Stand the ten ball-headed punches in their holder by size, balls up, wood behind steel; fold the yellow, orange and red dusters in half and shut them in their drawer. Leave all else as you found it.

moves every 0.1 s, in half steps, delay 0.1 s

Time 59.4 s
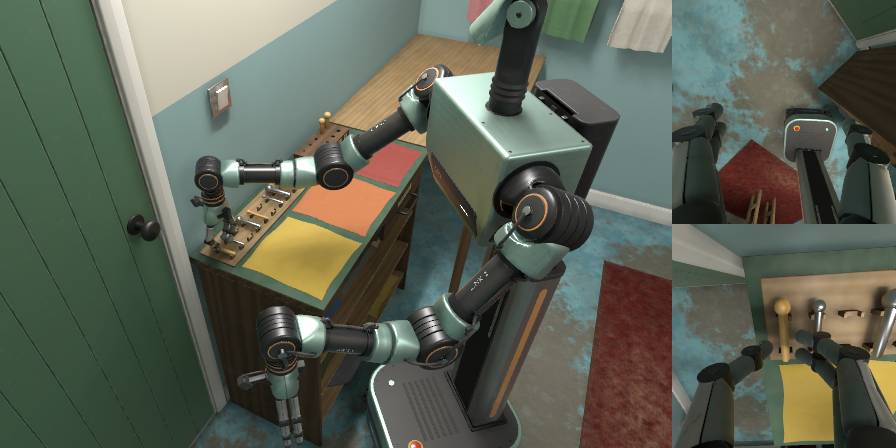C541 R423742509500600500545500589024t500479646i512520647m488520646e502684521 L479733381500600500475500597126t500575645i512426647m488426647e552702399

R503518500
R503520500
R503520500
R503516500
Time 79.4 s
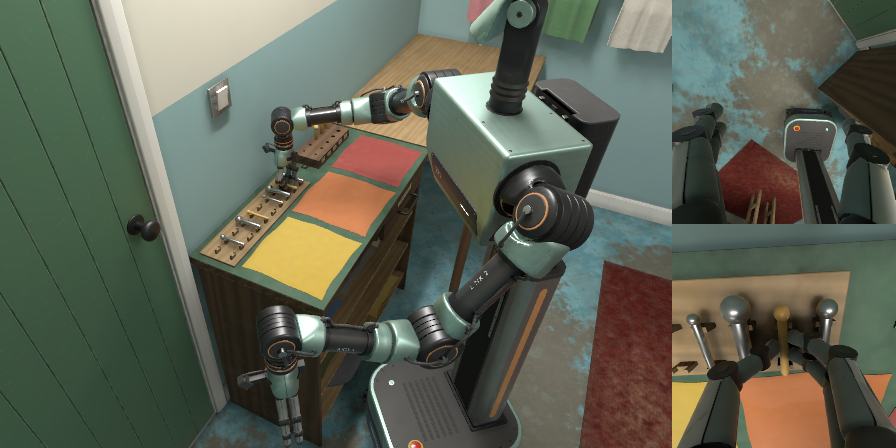C541 R462749588500600500544500590005t500488645i512510647m488510647e541677589 L479733381500600500475500597126t500575645i512426647m488426647e551701399

Ri500484493m500483492
Rt500519491
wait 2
R503490497
R503482497
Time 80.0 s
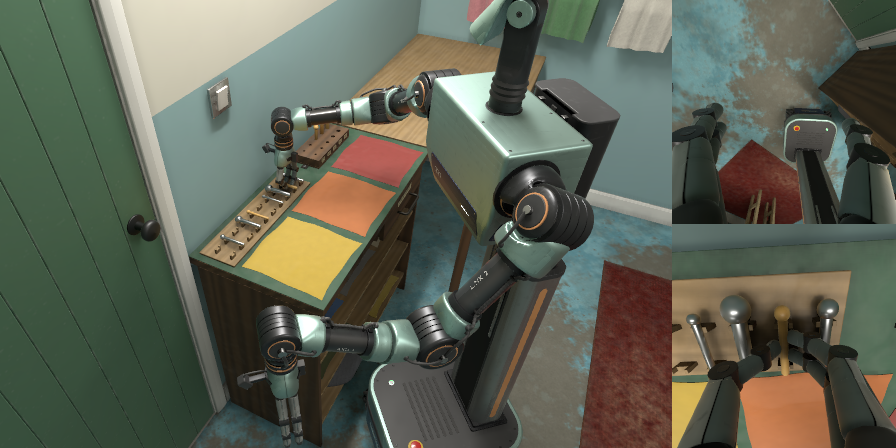C541 R462749588500600500544500590004t500489645i512510646m488510647e541678588 L479733381500600500475500597126t500575645i512426647m488426647e551701399

R504472499
R503468497499500501500
R493464484494496509500
R483464466492492517500
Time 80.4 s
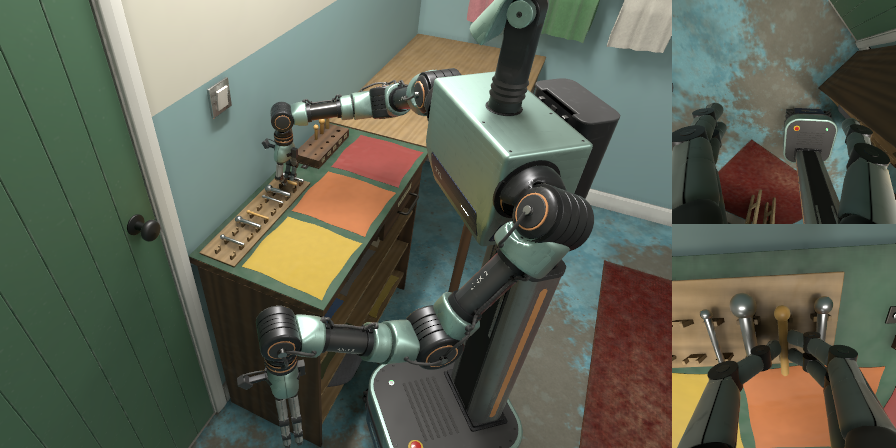C541 R462744587499600500544501590004t500489645i512510646m488510647e541674591 L479733381500600500475500597126t500575645i512426647m488426647e551701399

R474468449489488526500
R471472438485484530500
R469474435482484533500
R469476438482486535500
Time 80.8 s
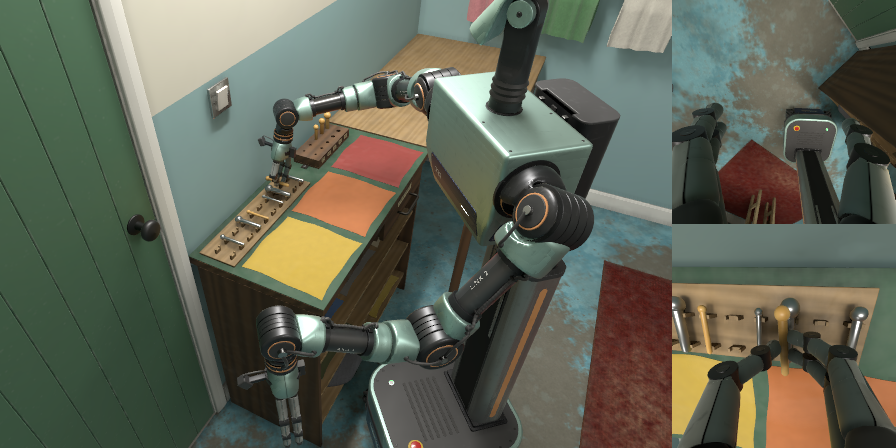C541 R456738578485598492536513592004t500489645i512510646m488510647e543667595 L479733381500600500475500597126t500575645i512426647m488426647e551701399

R469478441482486535500
R469478446482486535500
R471482455482488535500
R474484461483490537500
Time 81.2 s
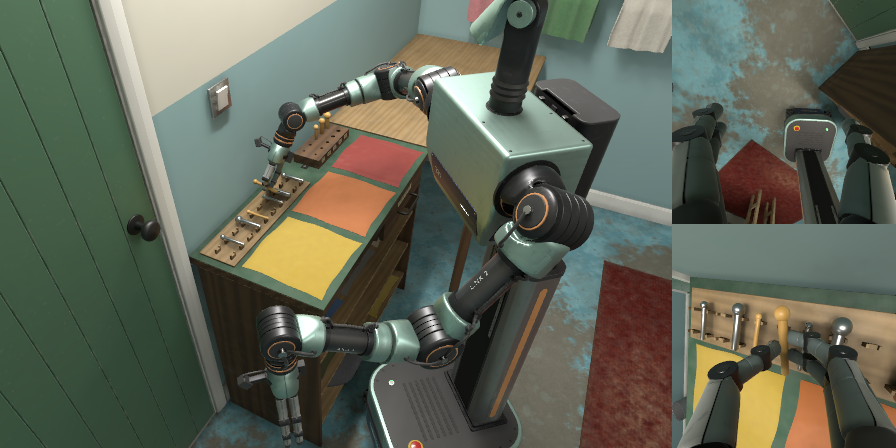C541 R447733565460589476519533592004t500489645i512510646m488510647e545661598 L479733381500600500475500597126t500575645i512426647m488426647e551701399

R479488468485494538500
R481490473485496538500
R487492485487498538500
R493494493489500540500
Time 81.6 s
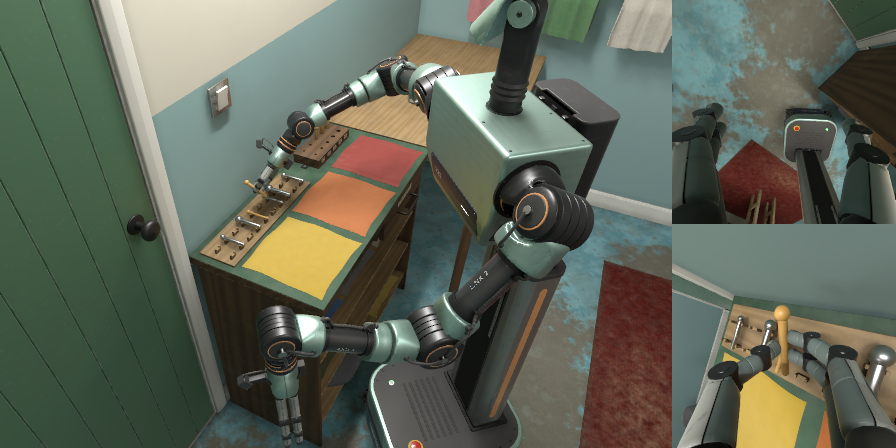C541 R442731559440573466505546589004t500489645i512510646m488510647e547658600 L479733381500600500475500597126t500575645i512426647m488426647e551701399

R500494503493502541500
R506492511496506538500
R510492515497506531500
R509494517500508523500
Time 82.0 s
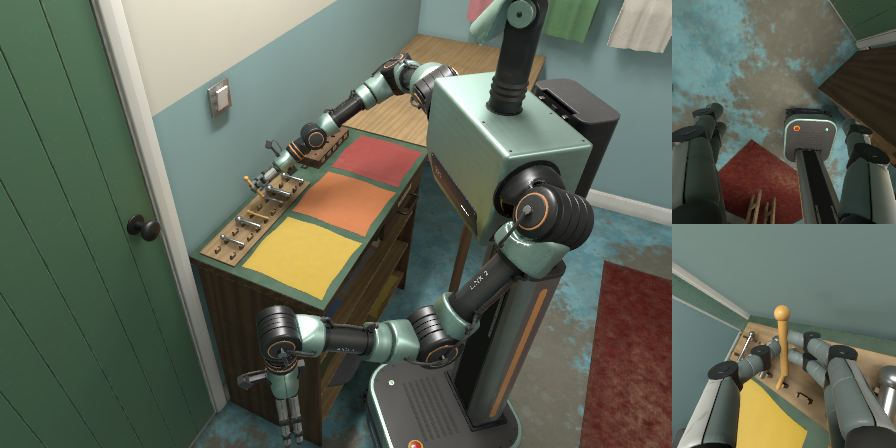C541 R441730560423553465494549587004t500489645i512510646m488510647e551657601 L479733381500600500475500597126t500575645i512426647m488426647e551701399

R507496518503508517500
R509496520503510514500
R511494523503512517500
R519494538506516523500
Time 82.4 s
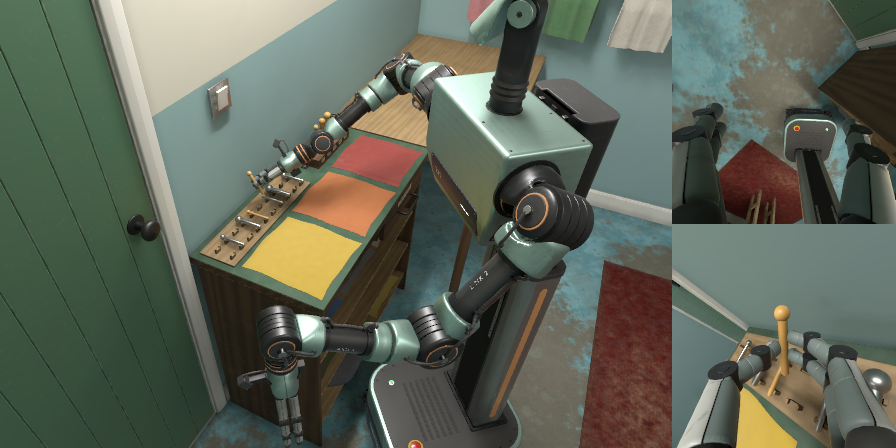C541 R442730564415544470494547588004t500489645i512510646m488510647e553657602 L479733381500600500475500597126t500575645i512426647m488426647e551701399

R526494554510522527500
R530494566514526525500
R532496573516530524500
R533496578517532520500
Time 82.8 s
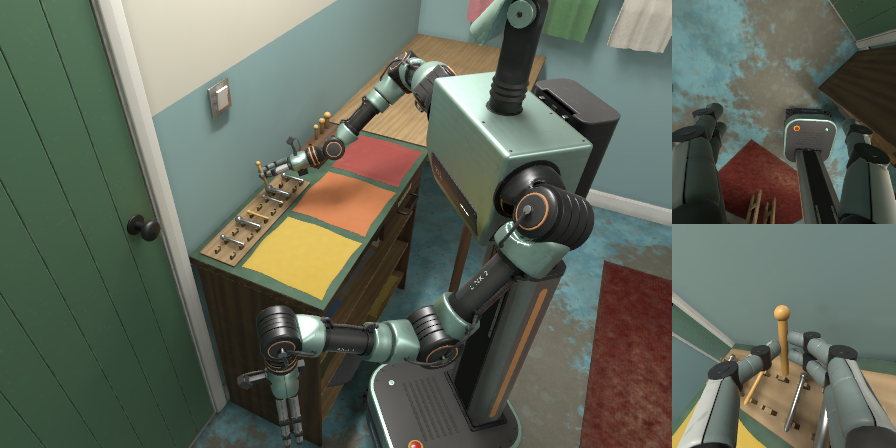C541 R447729576405530487500539592004t500489645i512510646m488510647e556656602 L479733381500600500475500597126t500575645i512426647m488426647e551701399

R534494579517534517500
R536494580517536514500
R536496583517536511500
R536498583517536508500
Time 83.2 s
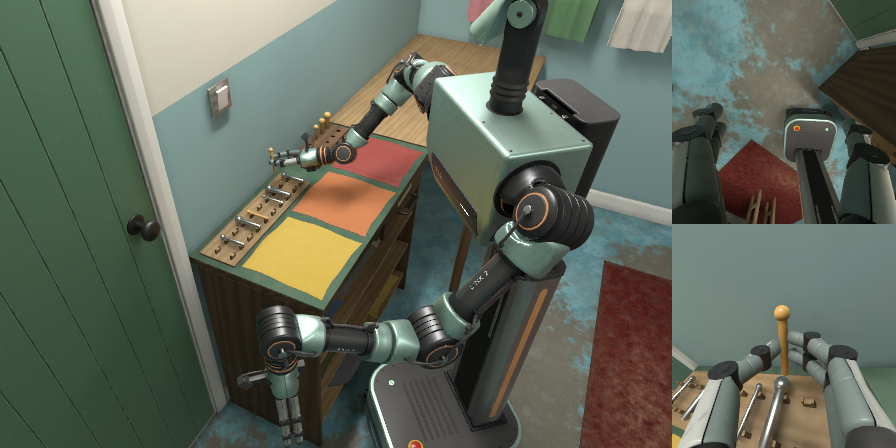C541 R454728594403519514519529594004t500489645i512510646m488510647e561657602 L479733381500600500475500597126t500575645i512426647m488426647e551701399

R537498585518536507500
R539500586518536504500
R542502589517538503500
R542504586516538501500
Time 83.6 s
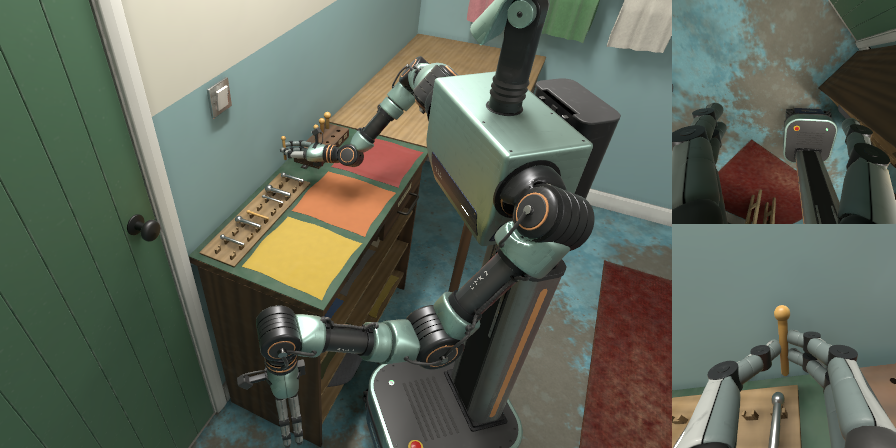C541 R462729612409512539541518589004t500489645i512510646m488510647e565660601 L479733381500600500475500597126t500575645i512426647m488426647e551701399

R543506587517538500500
R544508589517538497500
R546510587514538497500
R547510589514538494500
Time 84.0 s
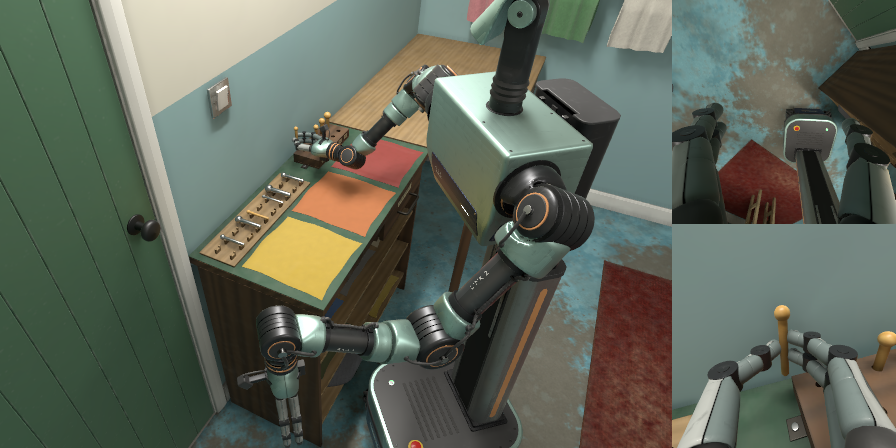C541 R471730631423508563564508577004t500489645i512510646m488510647e569666599 L479733381500600500475500597126t500575645i512426647m488426647e551701399

R541512578513534496500
R531514556510526496500
R521518532506516497500
R511516514501508499500
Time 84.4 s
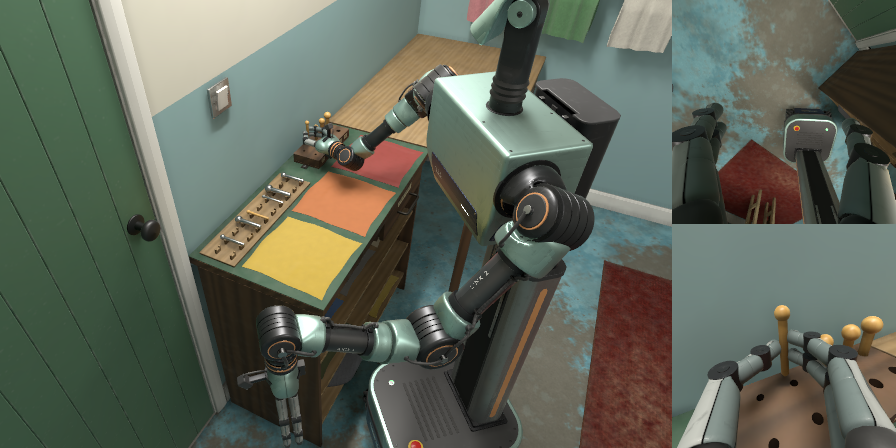C541 R479734645438504578578500562004t500489645i512510646m488510647e570673596 L479733381500600500475500597126t500575645i512426647m488426647e551701399

R506512503
hold
hold
hold
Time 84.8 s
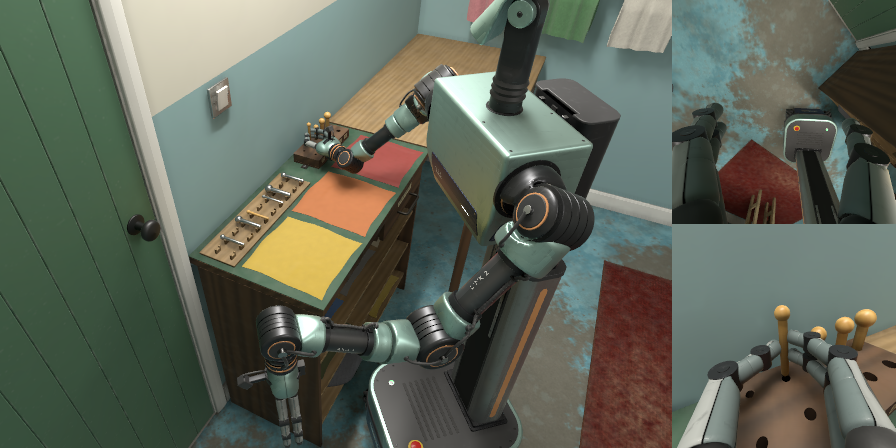C541 R479736646440505580580500560004t500489645i512510646m488510647e570677593 L479733381500600500475500597126t500575645i512426647m488426647e551701399

hold
R501498499
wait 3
R503498500
R504500499
R504504499
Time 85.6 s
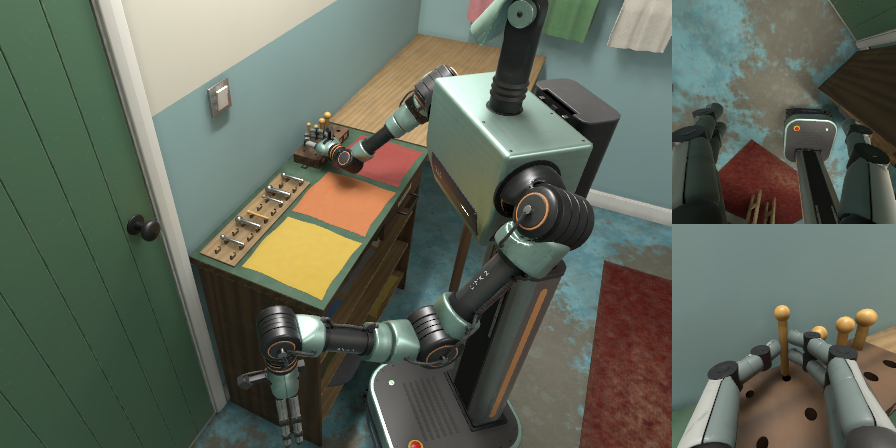C541 R479737647440505580580500560004t500489645i512510646m488510647e570677593 L479733381500600500475500597126t500575645i512426647m488426647e551701399

R504508499
R504510499
R503510497
R501508499
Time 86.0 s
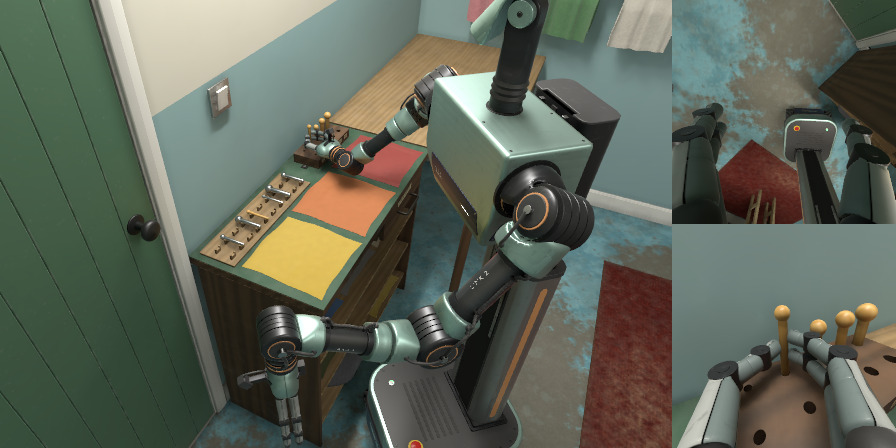C541 R480739646440505580580500560004t500489645i512510646m488510647e570679592 L479733381500600500475500597126t500575645i512426647m488426647e551701399

R501508499
R501506499
R503504500
R503500500
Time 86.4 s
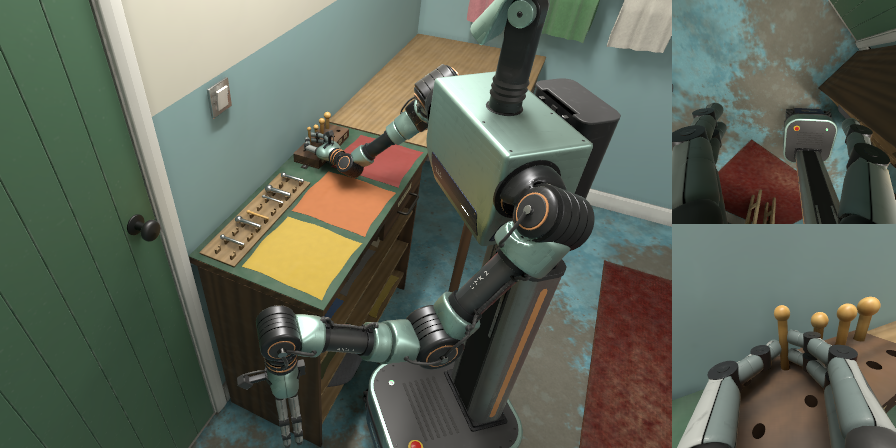C541 R480741646440505580580500560004t500489645i512510646m488510647e570682590 L479733381500600500475500597126t500575645i512426647m488426647e551701399

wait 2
Rt500510496i500491497m500491497
Rt500501500i500499500m500499500
Rt500499500i500501500m500501500
Rt500498500i500503500m500503500
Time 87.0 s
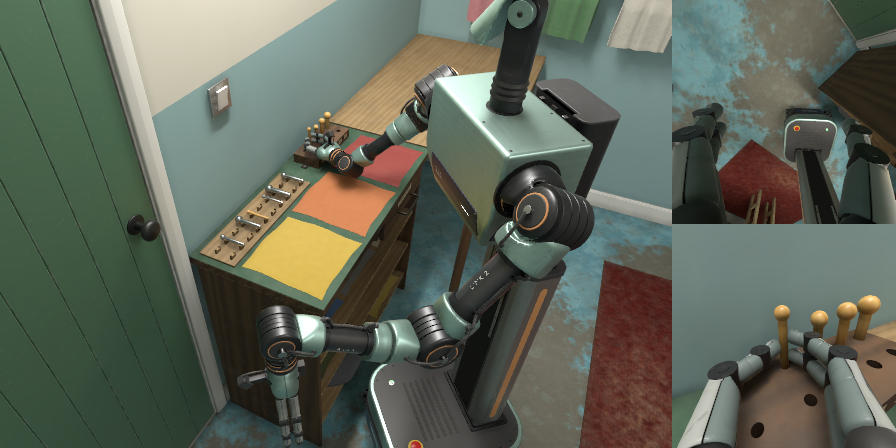C541 R480741646440505580580500560005t500488645i512511647m488511647e570682589 L479733381500600500475500597126t500575645i512426647m488426647e551701399

Rt500497499i500504499m500504499
Rt500492499i500508499m500509499
Rt500493500i500507500m500507500
hold
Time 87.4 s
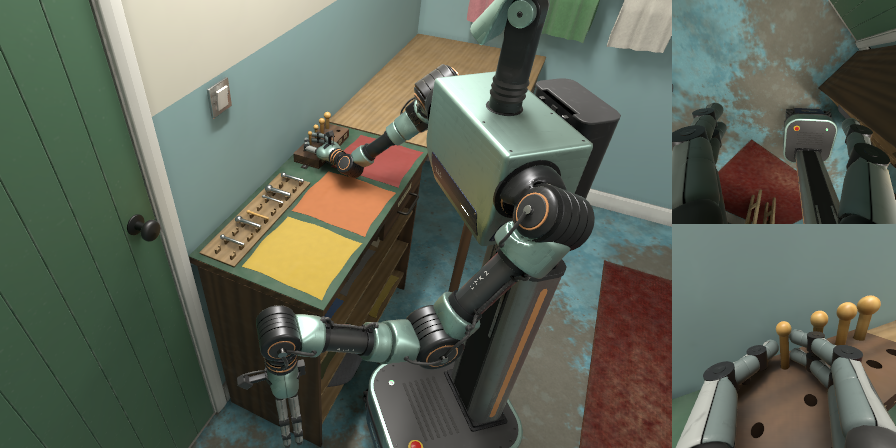C541 R480741646440505580580500560014t500484645i512515646m488515646e570682590 L479733381500600500475500597126t500575645i512426647m488426647e551701399

hold
hold
R504496496
R508496491
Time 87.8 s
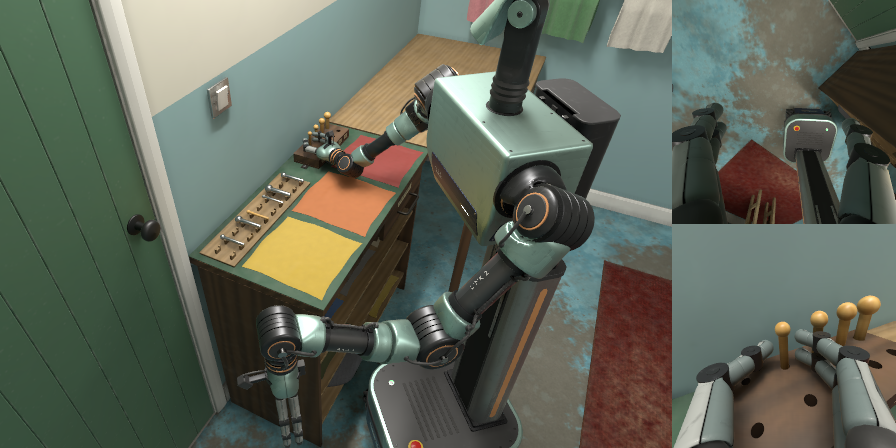C541 R480741646440505580580500560023t500479645i512520647m488520647e570682590 L479733381500600500475500597126t500575645i512426647m488426647e551701399

R513494487
R515494482
R518494476
R520494477
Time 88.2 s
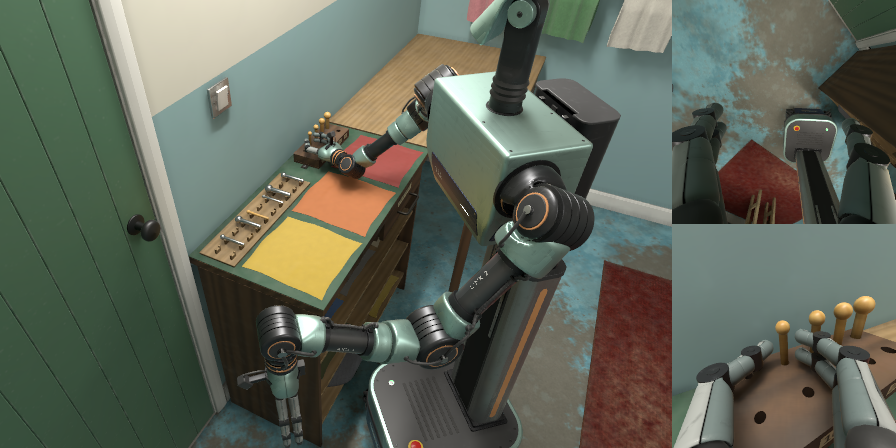C541 R481741644440505580580500560023t500479645i512520647m488520647e572681590 L479733381500600500475500597126t500575645i512426647m488426647e551701399

R518492479
R514492483
R508496489
R506498494
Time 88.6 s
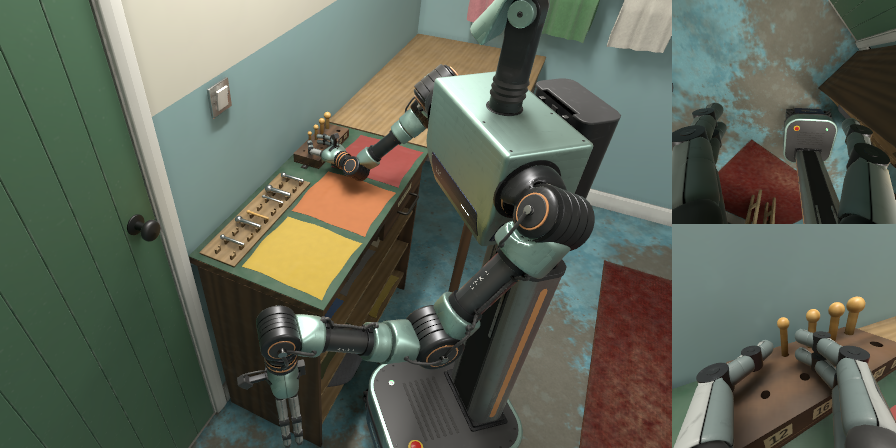C541 R484740640440505580580500560023t500479645i512520647m488520647e574679591 L479733381500600500475500597126t500575645i512426647m488426647e551701399

hold
hold
hold
R496492490500494500500t500501500i500498500m500498500
R489490480499488501500t500507498i500494498m500493498
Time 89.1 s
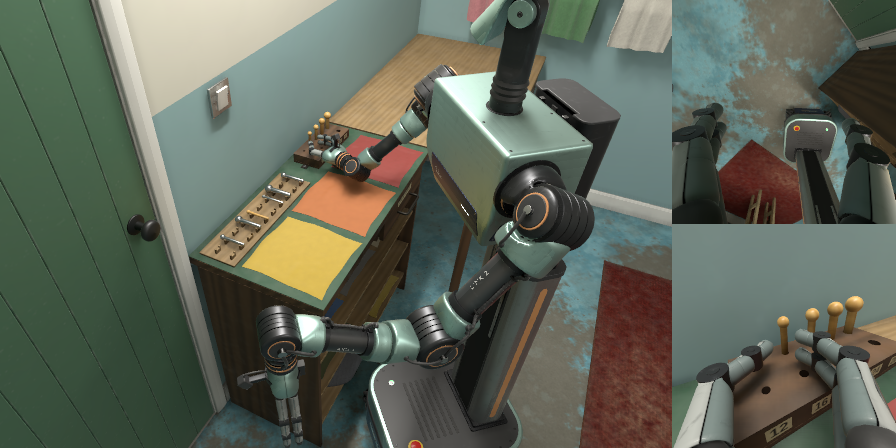C541 R485740639440505580580500560023t500479645i512520647m488520647e575679591 L479733381500600500475500597126t500575645i512426647m488426647e551701399

R480486466496482501500t500503499i500497499m500497499
R476484456496478501500t500508498i500493498m500493498
R467480442494470500500t500497502i500502501m500502501
R460478432492464500500m500503501
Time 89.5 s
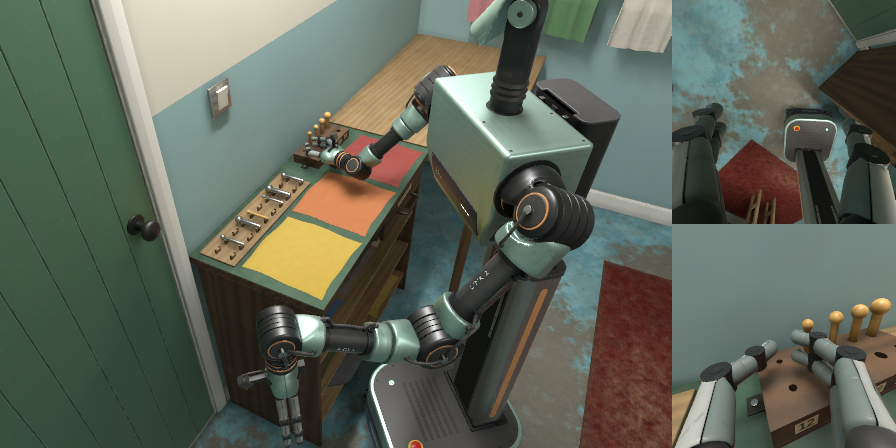C541 R480737632429506570571502571011t500486644i512514645m488514645e575676593 L479733381500600500475500597126t500575645i512426647m488426647e551701399

R457478427490460499500
R457480424489460500500
R456482422487460499500
R456482422489462497500
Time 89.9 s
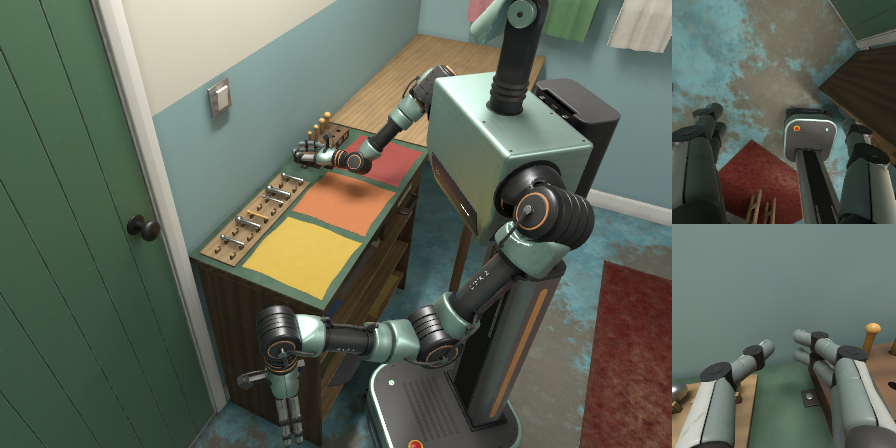C541 R470734617413511548549508587020t500481646i512518646m488518646e573668598 L479733381500600500475500597126t500575645i512426647m488426647e551701399

R457484424487462496500
R459486422487462496500
R459488422487462493500
R460490421487464490500
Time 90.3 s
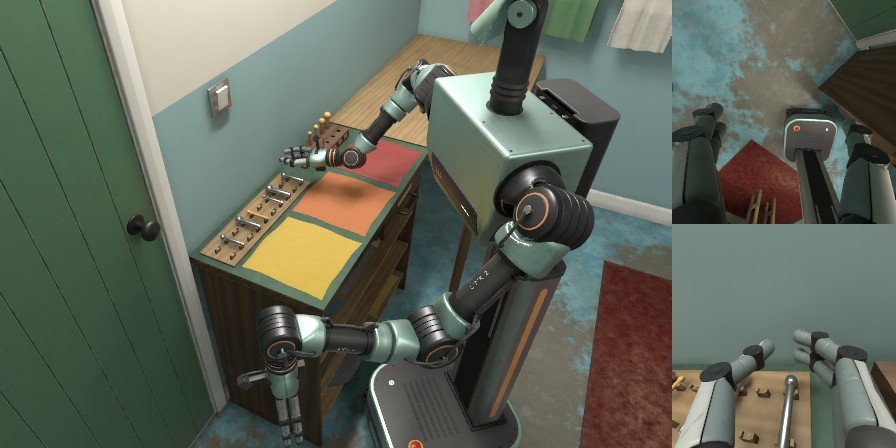C541 R460731600404517522524515596020t500481646i512518646m488518646e567662601 L479733381500600500475500597126t500575645i512426647m488426647e551701399

R461492422486464489500
R461492422484464487500
R463494424486466483500
R464494422486468480500
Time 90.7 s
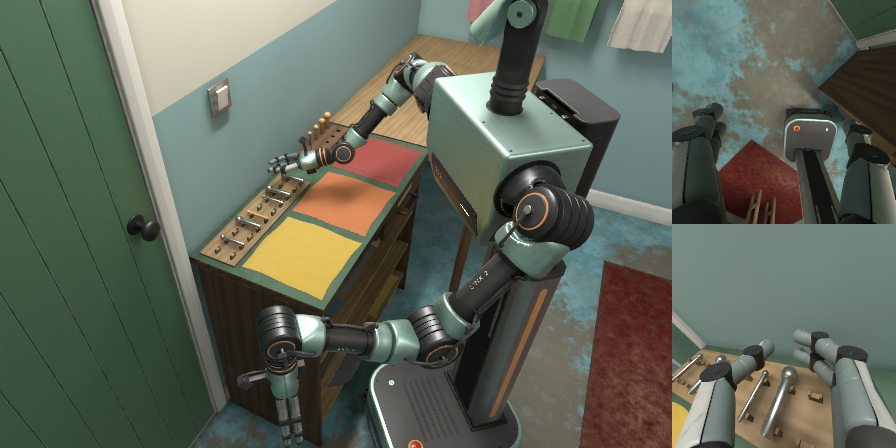C541 R451731584403526496502524597020t500481646i512518646m488518646e561658602 L479733381500600500475500597126t500575645i512426647m488426647e551701399

R467494425487470476500
R468494429489474472500
R471494435491478469500
R476492442494482469500
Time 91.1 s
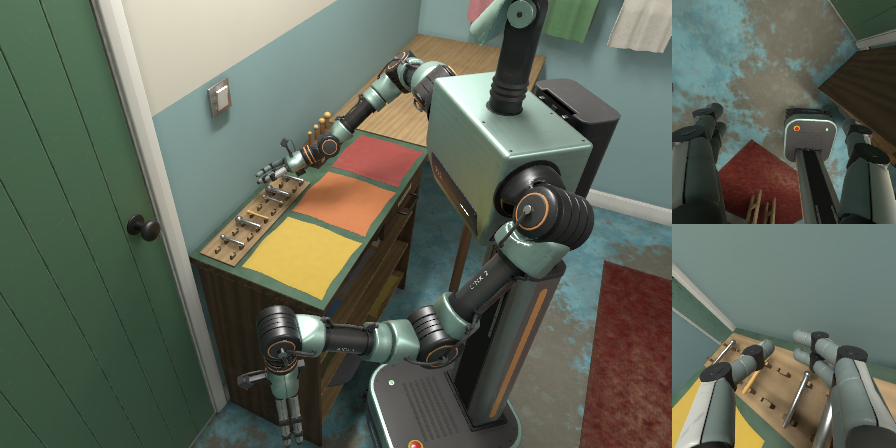C541 R444731569412541474488534593020t500481646i512518646m488518646e555656602 L479733381500600500475500597126t500575645i512426647m488426647e551701399

R487492456496486476500
R494494472497492483500
R499496487500498489500
R497496494503502491500
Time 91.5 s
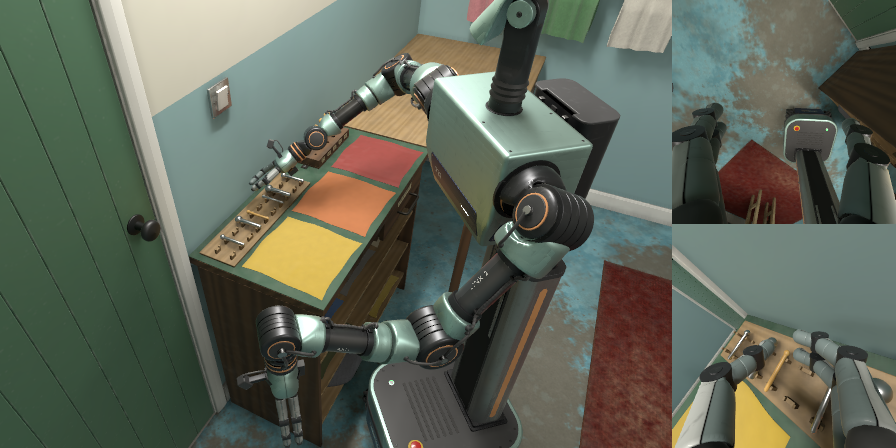C541 R441731561422552465486539591020t500481646i512518646m488518646e552658601 L479733381500600500475500597126t500575645i512426647m488426647e551701399

R497496494503502491500
R499496490501502493500
R500496489500500492500
R500494489500498492500
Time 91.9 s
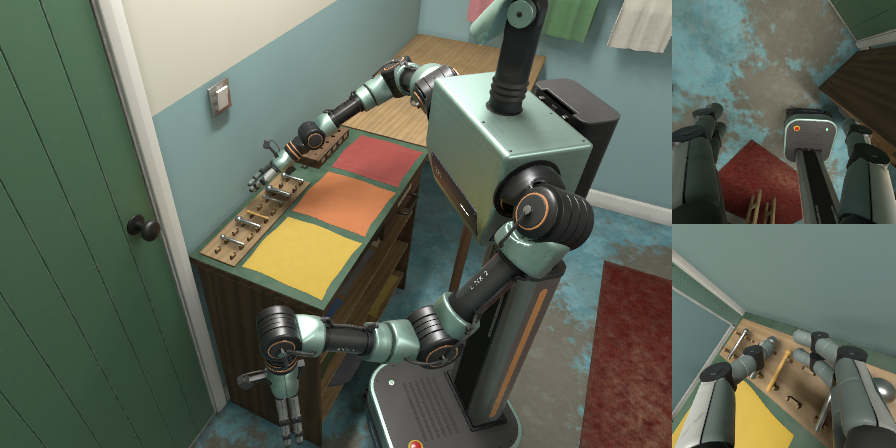C541 R440731560425557467489539591020t500481646i512518646m488518646e551659600 L479733381500600500475500597126t500575645i512426647m488426647e551701399

R500494489501498490500
R497496480503500480500
R497496475505504469500
R497496472507508465500
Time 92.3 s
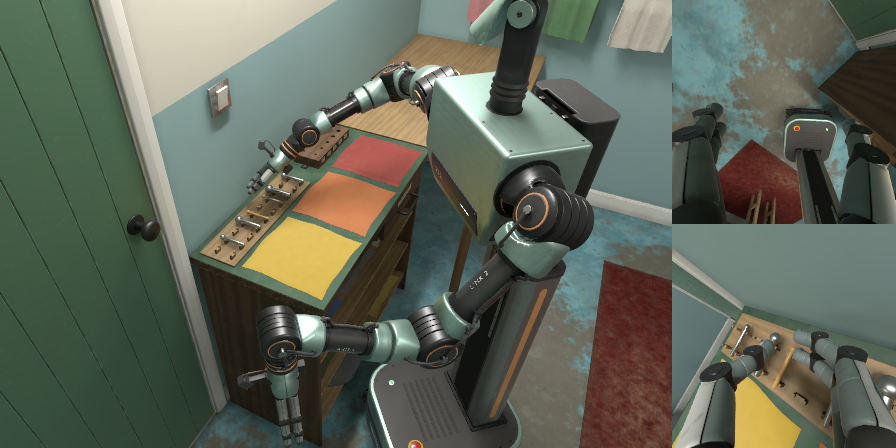C541 R439731557432566467493539592020t500481646i512518646m488518646e550662599 L479733381500600500475500597126t500575645i512426647m488426647e551701399

R498498476508510463500
R503504480511512463500
R506506483511512463500
R507510487513514465500
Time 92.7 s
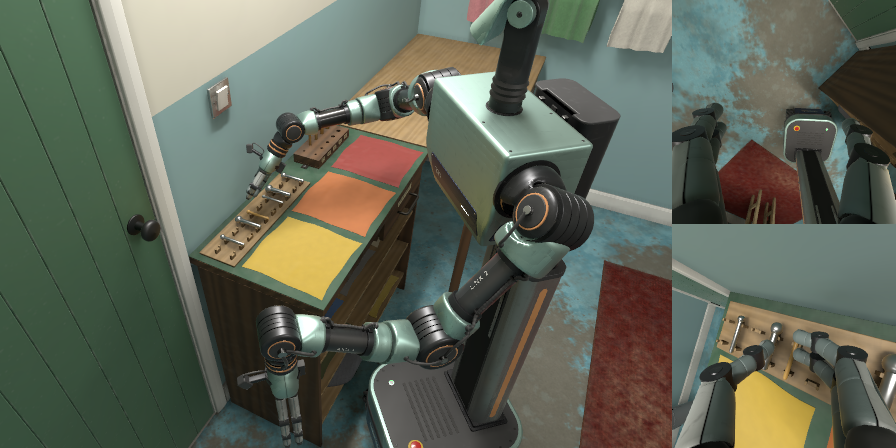C541 R439732553450583476510533594020t500481646i512518646m488518646e545676591 L479733381500600500475500597126t500575645i512426647m488426647e551701399

R507512487513516465500
R507516487513518465500
R507518490513518465500
R507518490513516465500
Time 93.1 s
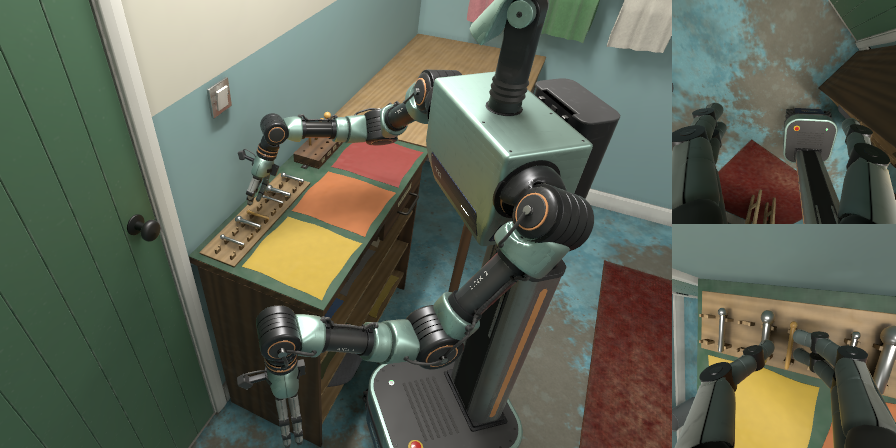C541 R440735550470594487527522594020t500481646i512518646m488518646e536688578 L479733381500600500475500597126t500575645i512426647m488426647e551701399

R507518490514516466500
R507516490513514470500
R508514491511512474500
R508510494508510480500
